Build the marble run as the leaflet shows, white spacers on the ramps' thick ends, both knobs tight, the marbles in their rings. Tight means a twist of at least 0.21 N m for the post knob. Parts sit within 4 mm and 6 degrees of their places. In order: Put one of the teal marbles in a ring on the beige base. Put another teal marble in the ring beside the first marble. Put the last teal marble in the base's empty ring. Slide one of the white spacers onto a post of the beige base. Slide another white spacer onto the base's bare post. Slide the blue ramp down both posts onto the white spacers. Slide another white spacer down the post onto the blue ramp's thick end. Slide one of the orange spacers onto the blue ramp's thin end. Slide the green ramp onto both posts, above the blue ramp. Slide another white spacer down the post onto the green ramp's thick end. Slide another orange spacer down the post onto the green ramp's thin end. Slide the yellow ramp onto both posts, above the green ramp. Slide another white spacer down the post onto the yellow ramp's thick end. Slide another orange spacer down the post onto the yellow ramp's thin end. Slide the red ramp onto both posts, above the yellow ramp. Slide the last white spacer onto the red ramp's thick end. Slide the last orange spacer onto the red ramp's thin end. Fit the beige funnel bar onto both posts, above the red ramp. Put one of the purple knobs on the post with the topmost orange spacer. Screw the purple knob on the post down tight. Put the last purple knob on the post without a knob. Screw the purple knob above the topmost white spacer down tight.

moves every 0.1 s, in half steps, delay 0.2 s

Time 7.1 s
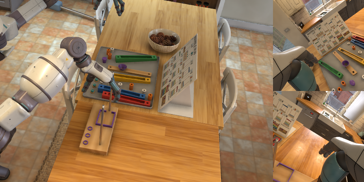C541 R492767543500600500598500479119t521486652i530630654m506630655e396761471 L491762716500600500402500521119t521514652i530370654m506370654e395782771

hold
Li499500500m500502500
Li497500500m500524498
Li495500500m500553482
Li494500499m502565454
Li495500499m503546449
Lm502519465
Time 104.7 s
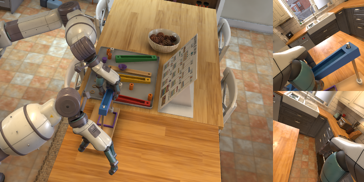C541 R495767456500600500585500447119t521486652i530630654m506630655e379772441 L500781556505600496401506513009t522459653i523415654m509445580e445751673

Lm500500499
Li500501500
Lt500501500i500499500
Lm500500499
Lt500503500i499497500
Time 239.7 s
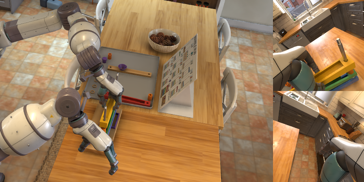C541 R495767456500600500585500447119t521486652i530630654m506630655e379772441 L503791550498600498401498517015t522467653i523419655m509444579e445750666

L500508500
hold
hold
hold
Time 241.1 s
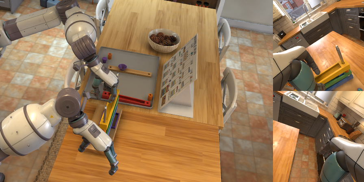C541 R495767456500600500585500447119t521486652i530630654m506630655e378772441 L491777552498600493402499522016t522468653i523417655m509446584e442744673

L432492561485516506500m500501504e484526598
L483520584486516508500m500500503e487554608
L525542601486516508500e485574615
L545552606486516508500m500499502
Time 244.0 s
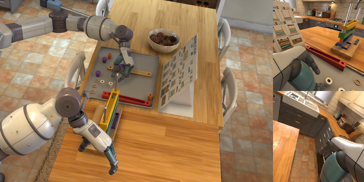C541 R495767456500600500585500447119t521486652i530630654m506630655e379772441 L511825645460582459429500570016t522468653i523417655m509446593e418804738

L476526480
L481522485
L487520489
L494512493
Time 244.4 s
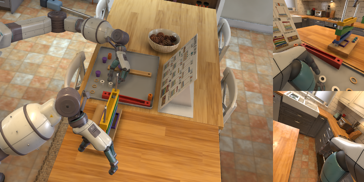C541 R495767456500600500585500447119t521486652i530630654m506630655e379772441 L506831641460582460429500570016t522468653i523417655m509446593e415805740

hold
Lt499500500
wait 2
Lt499497500i500504500
Lt499495500i500505500
Li500505500
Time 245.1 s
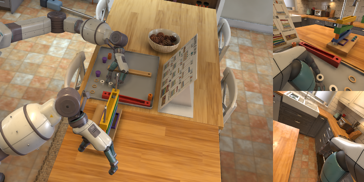C541 R495767456500600500585500447119t521486652i530630654m506630655e379772441 L505832640459582460429499570016t522468653i523417655m509446593e415806740

Lt500494500i501505500
Lt500494500i501505500
Lt500494500i501505500
Lt499496499i500502500
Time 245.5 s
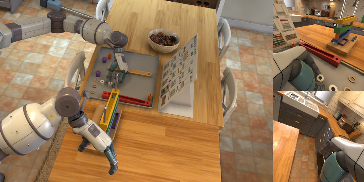C541 R495767456500600500585500447119t521486652i530630654m506630655e379772441 L505832640459582460429499570010t522465654i524424655m509446593e415806740

Lt500493497i501505498m500500498
Lt500489497i501508497m500501496
hold
Lm500500496
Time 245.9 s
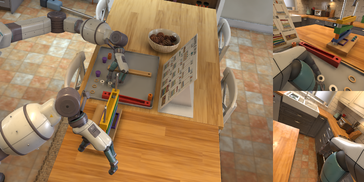C541 R495767456500600500585500447119t521486652i530630654m506630655e379772441 L505832640459582460429499570008t522464653i524426655m509446592e415806740

Lm500500496
Lm500500496
Lm500500496
hold
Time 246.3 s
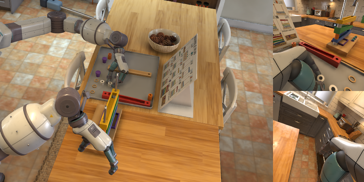C541 R495767456500600500585500447119t521486652i530630654m506630655e379772441 L505832640459582460429499570007t522463654i524426655m509447586e415806740

L500490500m500500496
L500466500
L490442501499498498500t500492498i501506498m500499497
L468430505499494498500t500495499i500504499m500498499e478468525
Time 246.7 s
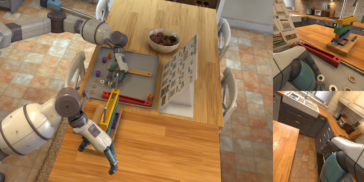C541 R495767456500600500585500447119t521486652i530630654m506630655e379772441 L505831640459582460429499570006t522463654i524425655m509446582e415805740

L443428506500490500500t500496499m500499501e460464541
L426426503500484500500m500500503e447464548
L433432478500482500500t501495499i501506499e457472537
L454438442498482501500t501494498i501507498m500500501e487470512
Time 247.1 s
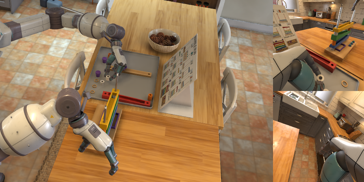C541 R495767456500600500585500447119t521486652i530630654m506630655e379772441 L498817641462582458425500567008t521463653i524424655m509445581e408799747

L477444413498482501500t501493498m500499499
L488446399500482500500t501492498i501508498m500499498
L490448401500484500500t501491498i501508498m500499497
L488446401498484501500e541460463
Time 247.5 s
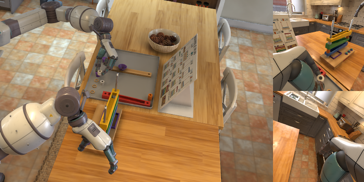C541 R495767456500600500585500447119t521486652i530630654m506630655e378772441 L489804628468582453417500556007t521463653i524425655m509445582e409793746

L487446404498482501500m500500498
L486446402500482500500
L488448401499482498500
L490448401499482498500e546452443
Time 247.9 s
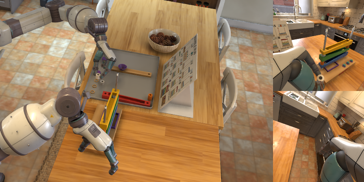C541 R495767456500600500585500447119t521486652i530630654m506630655e379772441 L487793608473582449411499545007t521463653i524425655m509444579e419784738

L488448401499482498500e544442437
L488446401500482500500e547440430
L488444401499482498500e543442425
L488448401499482498500e539442424
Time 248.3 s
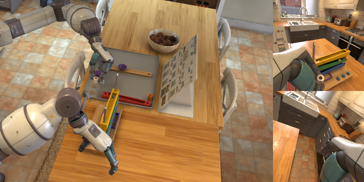C541 R495767456500600500585500447119t521486652i530630654m506630655e379772441 L485783587480582446406500534007t521463653i524425655m509444579e428774725

L488448401499482498500e536440417
L488446401500482500500e533438412
L488446401500482500500e529438406
L488448399499482498500e522434404
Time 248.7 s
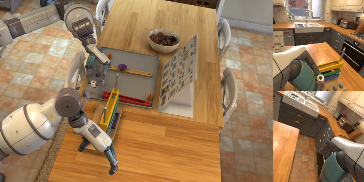C541 R495767456500600500585500447119t521486652i530630654m506630655e379772441 L483772567487582444402500522007t521463653i524425655m509444579e436761708

L492448400499482498500
L499450402499482498500
L522458417499482498500
L552476441500482500500e507468423
